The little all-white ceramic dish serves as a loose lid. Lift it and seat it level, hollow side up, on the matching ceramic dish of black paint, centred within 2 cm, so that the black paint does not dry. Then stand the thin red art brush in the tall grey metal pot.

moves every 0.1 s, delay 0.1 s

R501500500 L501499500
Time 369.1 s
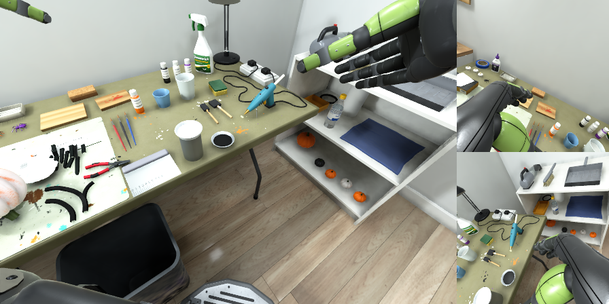C547 R532527321437562546571523566096t515488623i521606624m504606625r487607622l472604602e613518269 L417515340521556580596504472096t515512623i521394624m504394625r487393622l472396602e380507243

hold
L500501501499501501500
L498504502498502501500
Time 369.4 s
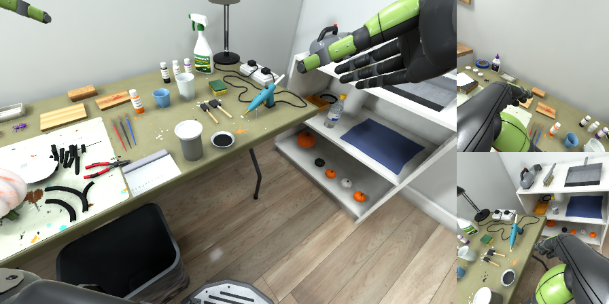C547 R532527321437562546571523566096t515488623i521606624m504606625r487607622l472604602e613518269 L417515340521556580596504472096t515512623i521394624m504394625r487393622l472396602e380507243

L496506503496504502500
L494509503494505503500e491514505
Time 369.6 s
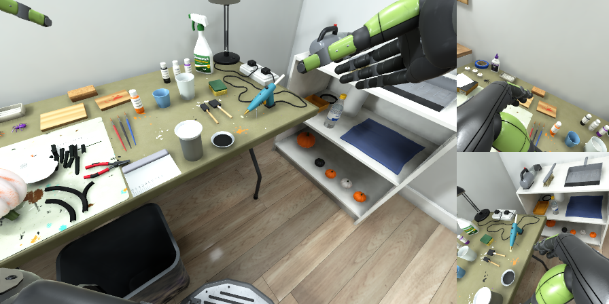C547 R532527321437562546571523566096t515488623i521606624m504606625r487607622l472604602e613518269 L417516341522558578595504470096t515512623i521394624m504394625r487393622l472396602e379508243

L493512504493507504500e489518508
L493516506492509505500e488520509
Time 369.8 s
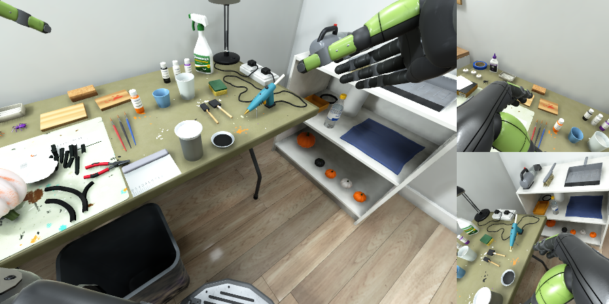C547 R532527321437562546571523566096t515488623i521606624m504606625r487607622l472604602e613518269 L415518341524562574594505465096t515512623i521394624m504394625r487393622l472396602e378511244

L494518507491511506500e487523511
L495522508490514506500e487528514
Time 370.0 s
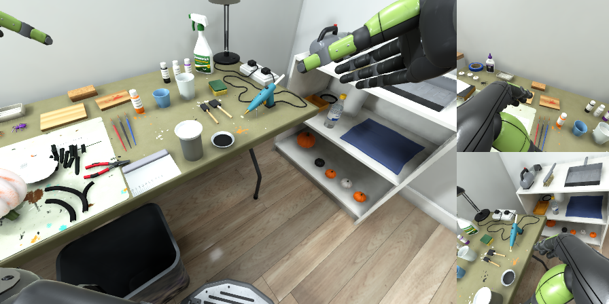C547 R532527321437562546571523566096t515488623i521606624m504606625r487607622l472604602e614518269 L414522342527568568591506458096t515512623i521394624m504394625r487393622l472396602e375516246

L497525509490516507500e488530516
L501527510490519508500e489532519
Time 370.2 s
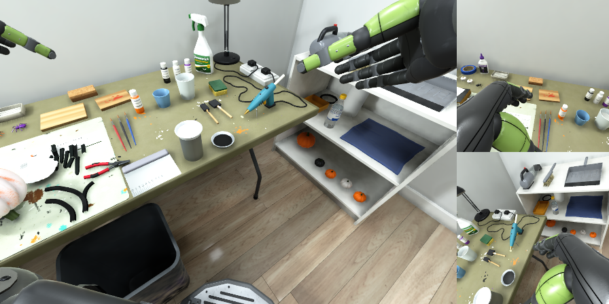C547 R532527321437562546571523566096t515488623i521606624m504606625r487607622l472604602e614518269 L413528344531574560585506448096t515512623i521394624m504394625r487393622l472396602e372522249

L505529511490521510500e491532522
L509531512490524511500e493533524
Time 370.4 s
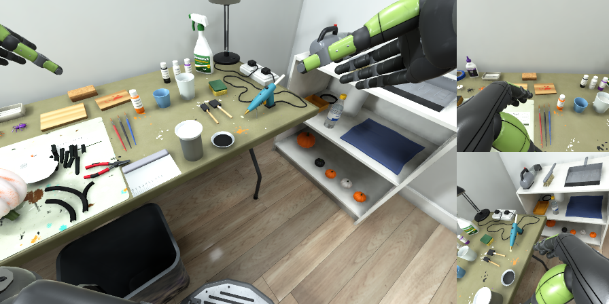C547 R532527321437562546571523566096t515488623i521606624m504606625r487607622l472604602e614518269 L413534346534580549576507435096t515512623i521394624m504394625r487393622l472396602e370529253

L513532512491527512500e497534529
L518532513493529512500e499535530
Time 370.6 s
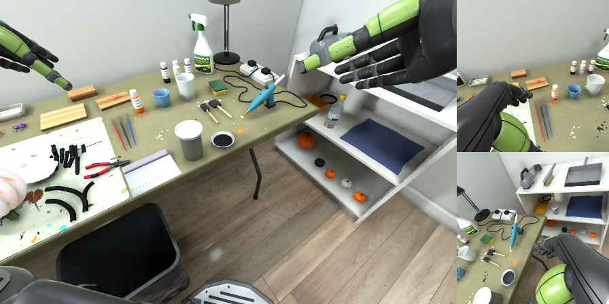C547 R532527321437562546571523566096t515488623i521606624m504606625r487607622l472604602e614518269 L415542348535586536562508422096t515512623i521394624m504394625r487393622l472396602e368536258

R501499500 L523531513494531513500e503533533
L528530513496533514500e507532535
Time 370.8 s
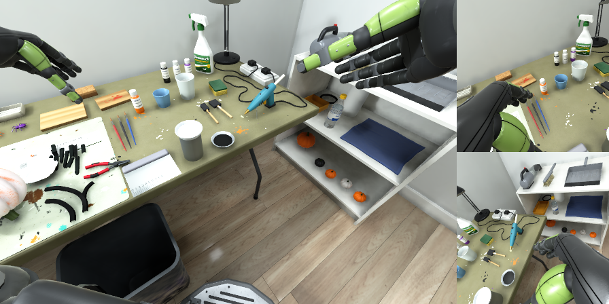C547 R532527321437562546571523566096t515488623i521606624m504606625r487607622l472604602e614518269 L419549350534591524542508410096t515512623i521394624m504394625r487393622l472396602e368543265

L532528512498535514500e509529536
L535526512500536515500e513525536
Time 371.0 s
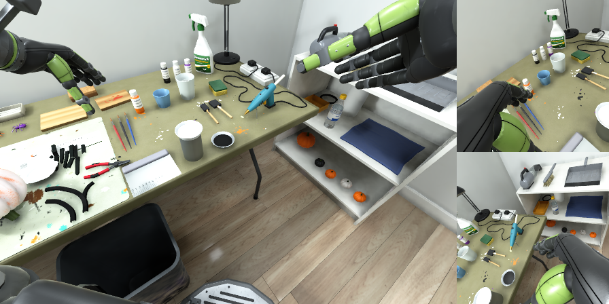C547 R532527321437562546571523566096t515488623i521606624m504606625r487607622l472604602e614518269 L425556353529595513517508402096t515512623i521394624m504394625r487393622l472396602e369550272

L538521511502536515500e515521535
L540519509504535514500e519518535
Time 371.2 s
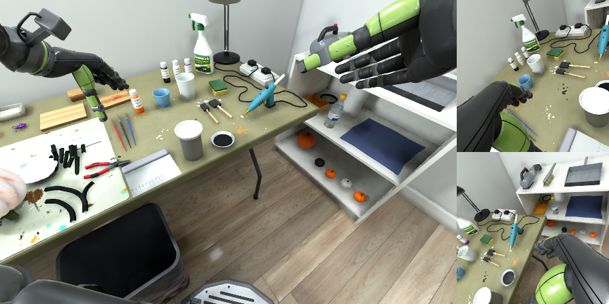C547 R532527321437562546571523566096t515488623i521606624m504606625r487607622l472604602e614518269 L432561355520598507489509401096t515512623i521394624m504394625r487393622l472396602e372556280

L540517507505534514500e520516533
L539514506506533513500e521513531
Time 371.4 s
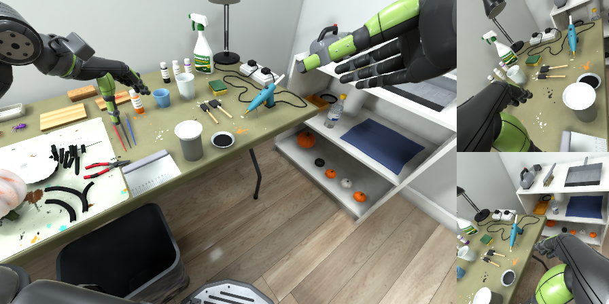C547 R532527321437562546571523566096t515488623i521606624m504606625r487607622l472604602e613518269 L440566357512599505463509407096t515512623i521394624m504394625r487393622l472396602e376560288

L539511505507532512500e522510529
L537508504508530511500e523508527
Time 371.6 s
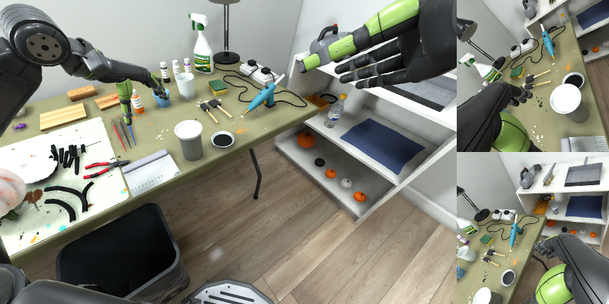C547 R532527321437562546571523566096t515488623i521606624m504606625r487607622l472604602e613518269 L448569358503600508441508420096t515512623i521394624m504394625r487393622l472396602e381563295

L534506502508527510500e521505523
L531505501507524509500e519503520
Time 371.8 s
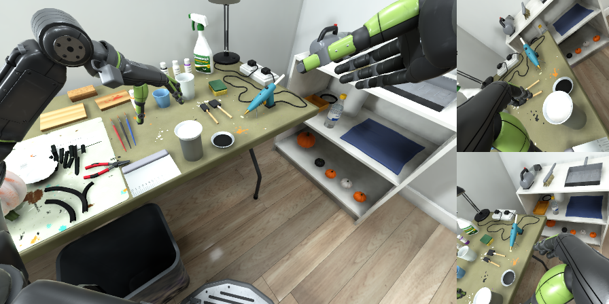C547 R532527321437562546571523566096t515488623i521606624m504606625r487607622l472604602e613518269 L456571360497599513424506435096t515512623i521394624m504394625r487393622l472396602e386565301

L527503500507521508500e517501517
L523502499506518506500e515500514
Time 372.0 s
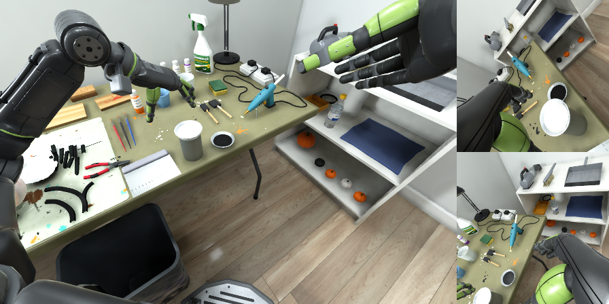C547 R532527321437562546571523566096t515488623i521606624m504606625r487607622l472604602e613518269 L462572360493598519414504449096t515512623i521394624m504394625r487393622l472396602e390566306

L518501499505514505500
L513500499504509503500
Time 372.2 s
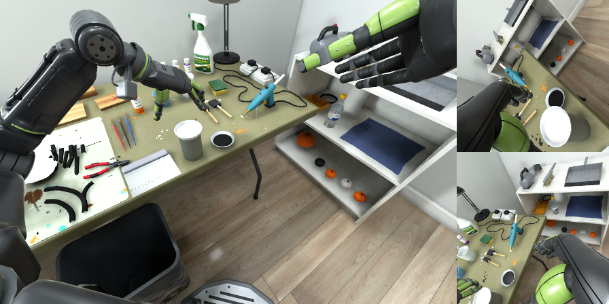C547 R532527321437562546571523566096t515488623i521606624m504606625r487607622l472604602e613518269 L467572360491597524408502461096t515512623i521394624m504394625r487393622l472396602e393565309

L508500499502505502500
L503499499501503501500
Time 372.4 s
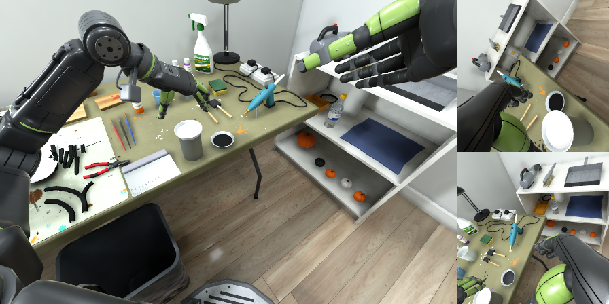C547 R532527321437562546571523566096t515488623i521606624m504606625r487607622l472604602e613518269 L469573361491596527406500466096t515512623i521394624m504394625r487393622l472396602e395566310

hold
hold
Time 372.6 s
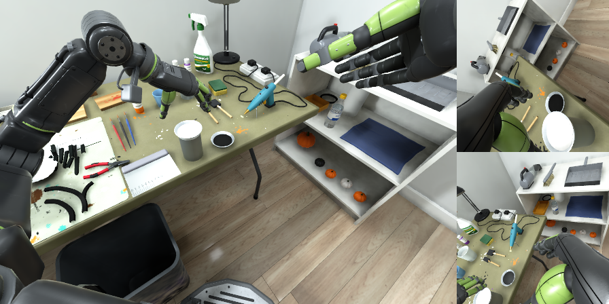C547 R532527321437562546571523566096t515488623i521606624m504606625r487607622l472604602e613518269 L470573361490596527405500468096t515512623i521394624m504394625r487393622l472396602e396566311

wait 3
L501498498
hold
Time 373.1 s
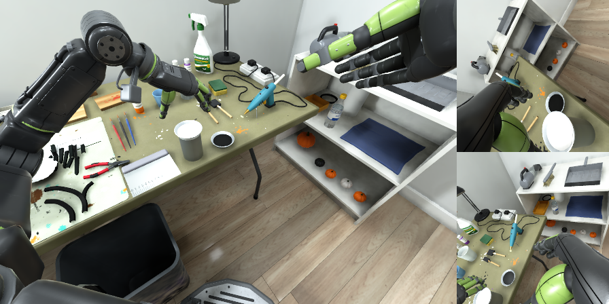C547 R532527321437562546571523566096t515488623i521606624m504606625r487607622l472604602e613518269 L470573361491596527405500468096t515512623i521394624m504394625r487393622l472396602e396566311

hold
L500498499
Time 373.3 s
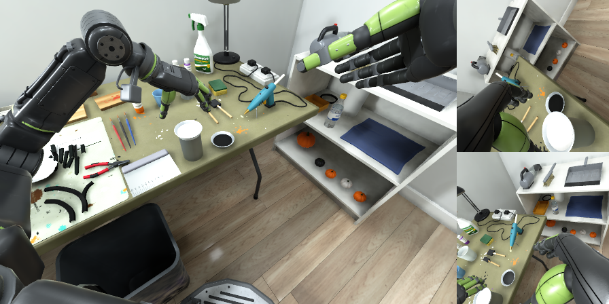C547 R532527321437562546571523566096t515488623i521606624m504606625r487607622l472604602e613518269 L470572360491596527405500468096t515512623i521394624m504394625r487393622l472396602e396566311

hold
L500502500
L499510502
L498518504
